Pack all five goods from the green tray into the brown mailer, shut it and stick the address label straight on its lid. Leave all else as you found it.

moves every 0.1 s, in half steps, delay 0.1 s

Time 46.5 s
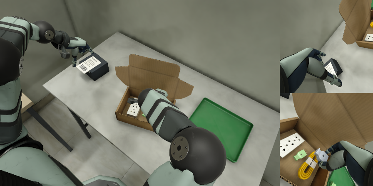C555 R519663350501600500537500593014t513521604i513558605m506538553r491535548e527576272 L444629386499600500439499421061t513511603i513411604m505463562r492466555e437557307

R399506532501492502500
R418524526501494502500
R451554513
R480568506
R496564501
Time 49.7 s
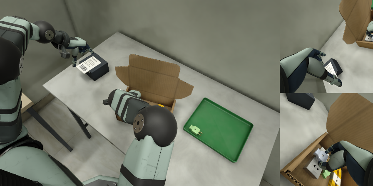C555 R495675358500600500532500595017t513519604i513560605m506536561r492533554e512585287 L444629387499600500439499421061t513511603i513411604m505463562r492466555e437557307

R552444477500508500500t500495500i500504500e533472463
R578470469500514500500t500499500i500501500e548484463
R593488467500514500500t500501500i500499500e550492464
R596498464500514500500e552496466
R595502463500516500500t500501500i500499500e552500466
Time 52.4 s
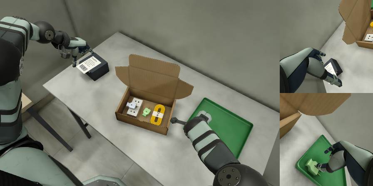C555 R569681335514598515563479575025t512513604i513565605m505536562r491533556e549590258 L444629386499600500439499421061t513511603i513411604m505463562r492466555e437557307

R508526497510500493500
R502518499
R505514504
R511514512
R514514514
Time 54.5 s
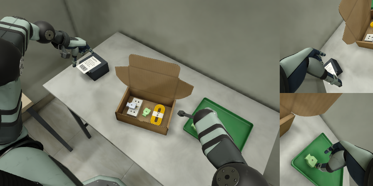C555 R571674334500600500564500577025t513513605i513565605m505536562r491533556e547585257 L444629386499600500439499421061t513511603i513411604m505463562r492466555e437557307

hold
hold
R501500497
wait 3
R498516497t500498500i500502500
R497536495
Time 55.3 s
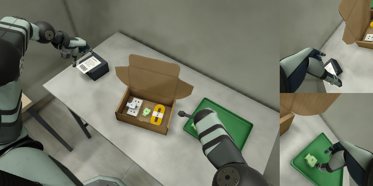C555 R571676333500600500564500577025t513513605i513565605m505536562r491533556e547586258 L444629386499600500439499421061t513511603i513411604m505463562r492466555e437557307

R497550495
R498552497
R499544498
R499532498
R498516497
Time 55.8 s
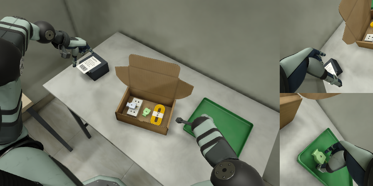C555 R571687333500600500564500577027t513512605i513567605m505536562r491533556e549592261 L444629386499600500439499421061t513511603i513411604m505463562r492466555e437557307

hold
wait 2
Rt500502500i500498500
Rt500506500i500495500
Rt500509500i500492500
Ri500492500
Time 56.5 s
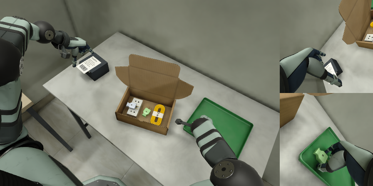C555 R570689333500600500564500577023t513514605i513564605m505536562r491533556e549593261 L444629386499600500439499421061t513511603i513411604m505463562r492466555e437557307

Rt500506499i500494499m500500499r500500499
Rt501512497i502488497m500500497r500500498
Rt501519494i502482494r500500497
Rt501519494i502482494m500500497
Ri502482495m500500497r500500498
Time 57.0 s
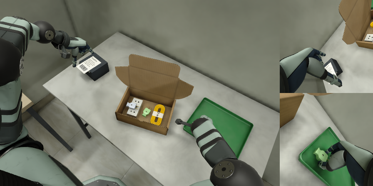C555 R570689333500600500564500577013t513521604i512558605m506537560r491533553e549593261 L444629386499600500439499421061t513511603i513411604m505463562r492466555e437557307

Rr500500498
Rm500500497r500500498
Ri503481494r500500498
R498500501
Rm500500498r500501498
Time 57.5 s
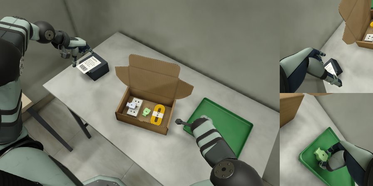C555 R570689333500600500564500577013t513522604i512558605m506537556r492533550e549593261 L444629386499600500439499421061t513511603i513411604m505463562r492466555e437557307

R499496498
R498484497
R498468497m500501498r500501498
R494450499e497478488
R487438502500496500500
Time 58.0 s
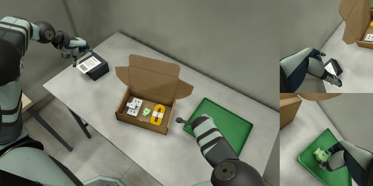C555 R570684333500600500564500577013t513522604i512558605m506537553r491535548e549591260 L444629386499600500439499421061t513511603i513411604m505463562r492466555e437557307

R463440510500488500500
R437444518498478501500
R421446522500472500500
R415452523500470500500
R408462525500468500500
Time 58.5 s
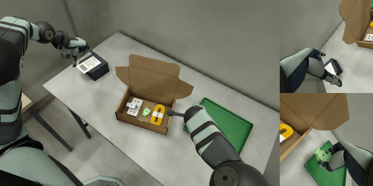C555 R556669337500600500550500587014t513522604i512558605m506538553r491535547e545582257 L444629386499600500439499421061t513511603i513411604m505463562r492466555e437557307

R407472526500468500500
R404482526500466500500
R404494526500466500500e481500525
R416514522500470500500e488512532
R433536518500476500500e491522537
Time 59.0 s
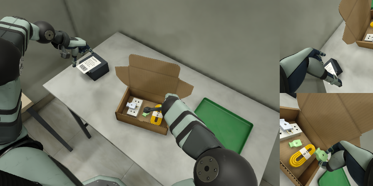C555 R529665345501600500518500598014t513522604i512558605m506538553r491535547e537577263 L444629386499600500439499421061t513511603i513411604m505463562r492466555e437557307

R459556511500486500500
R485568503
R499564498
R501550497501500502500
R501534497
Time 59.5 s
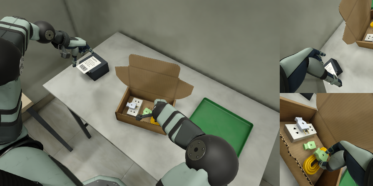C555 R523680346501600499512500599014t513522604i512558605m506538553r491535547e537585270 L444629386499600500439499421061t513511603i513411604m505463562r492466555e437557307

R501522497
R501512497
hold
R499500498
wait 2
Rt501509498i502490498
Rt500501500i500500501
Rt500499500i500501500
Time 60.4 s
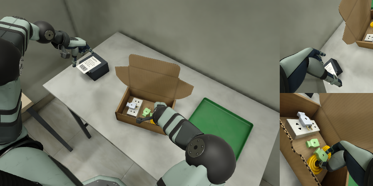C555 R523684346500600500512500599015t513520604i512559605m506538553r491535547e538588272 L444629386499600500439499421061t513511603i513411604m505463562r492466555e437557307

hold
Rt500499500i500501500
Ri500501500
Rt500495500i500505500
Rt500493500i500507500m500499504r500499504
Rt500493500i500507500m500500505
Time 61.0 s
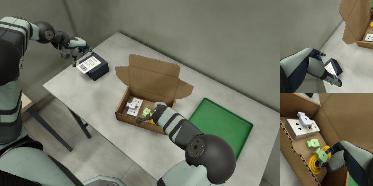C555 R523684346500600500512500599019t512518604i512562605m506538553r491535547e538588272 L444629386499600500439499421061t513511603i513411604m505463562r492466555e437557307

Rt501494500i501506500m500501506r500500506
Rm500500505r500500505
Rm500499504
Rt500499500m500499504
Rt500505500i500496500m500500502
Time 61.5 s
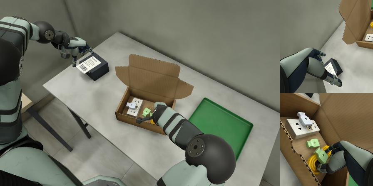C555 R523684346500600500512500599028t513511604i513568605m506537561r492534555e538588272 L444629386499600500439499421061t513511603i513411604m505463562r492466555e437557307

R499492498t500513499i500488499m500500499r500500499
R499482498t501520497i501481497m500500497r500500498
R499462498t500498500i500501500m500500501r500499501
R501440497t499492501
R499432491499502498500t499491501i499507501
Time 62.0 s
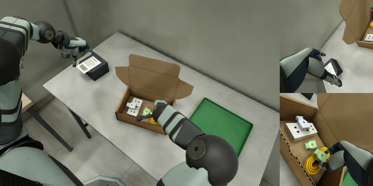C555 R523677346500600500512500599020t513517604i513563605m506537562r492533555e537583269 L444629386499600500439499421061t513511603i513411604m505463562r492466555e437557307

R493436478497508499500t500495501i500503501
R490456463494516502500t500499500
R488482446491522504500i500499500e494476480
R486500442491524504500e496484486
R488504450491520501500
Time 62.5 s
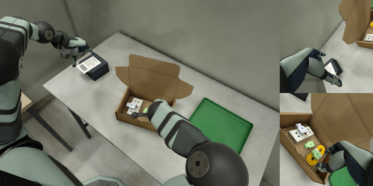C555 R521668336498600494527506596025t513513604i513565606m506537563r492533556e534574263 L444629386499600500439499421061t513511603i513411604m505463562r492466555e437557307

R491504465494514499500
hold
hold
R499500498498500501500
hold
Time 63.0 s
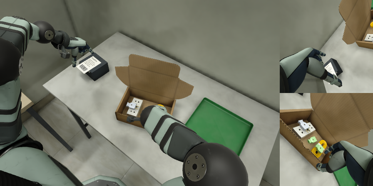C555 R520668331498600492533508594025t513513604i512565605m506537563r492533556e533573262 L444629386499600500439499421061t513511603i513411604m505463562r492466555e437557307

hold
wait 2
R501510497t500503500i500496500
R499522496t500505500i500495500
R499526496i500495500
R501526494t500504500i500494500
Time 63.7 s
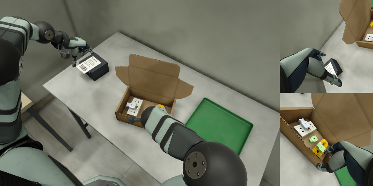C555 R520671331498600491533509594020t513516604i513561605m506537563r492533556e533575264 L444629386499600500439499421061t513511603i513411604m505463562r492466555e437557307

R501526494t500504500i500494500
R501524494t500504500i500494500
R499514496t500504500i501494500
Rt500504500i501494500
Rt500504500i501494500
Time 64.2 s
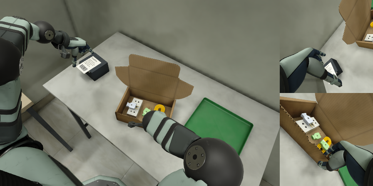C555 R520677330498600491533509594011t513522604i513553606m506537563r492533556e534578266 L444629386499600500439499421061t513511603i513411604m505463562r492466555e437557307

Rt500504500i501494500
Rt500504500i501494500
Rt500505500i501494500
Rt500505500i500495499
Rt500505500
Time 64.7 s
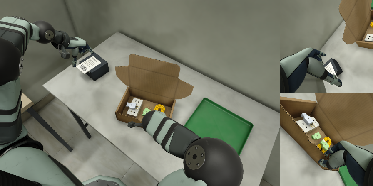C555 R520677330498600491533509594002t513527605i514545606m506537563r492533556e534577266 L444629386499600500439499421061t513511603i513411604m505463562r492466555e437557307

R494500494500502500500t500505500
R486500490500506500500t500504499i501496499
R478498486500508500500t501510496i502490496m500500498r500501498
R473498484500510500500t502516493i503484493m500500497r500500497
R473498484502512499500t502517493i503483492
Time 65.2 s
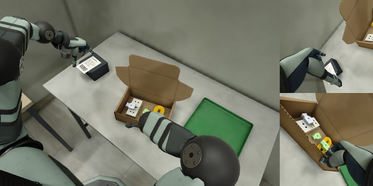C555 R517677328497600491537509592000t513530605i515541605m506537562r491534555e531576268 L444629386499600500439499421061t513511603i513411604m505463562r492466555e437557307

R471500486500512500500m500500497r500500498
R473498484500510500500m500500497r500500498
R474498483500510500500r500500498
R473498484500510500500m500500497r500500498
R473498484500512500500
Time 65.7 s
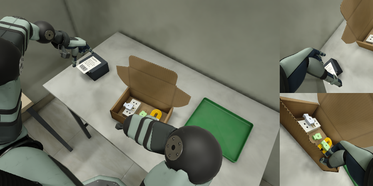C555 R510677325497600492546509588000t513531604i514541605m506537558r492534551e525574271 L444629386499600500439499421061t513511603i513411604m505463562r492466555e437557307

R473498484500512500500m500500497r500500498
R474500483500510500500
R478500486500508500500
R482498488500506500500t501516494m500501498r500501498
R492498491500504500500
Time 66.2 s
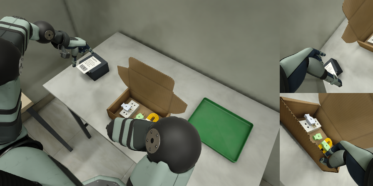C555 R504677321496600492555509583000t513531604i514541605m506537554r492534549e518572274 L444629386499600500439499421061t513511603i513411604m505463562r492466555e437557307

hold
hold
R499500498r500501500
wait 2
Rt501513496i503487495
Rt500504499i501496499
Rt500499500i500501500
hold
Ri500501500
Rt500500499i499502501
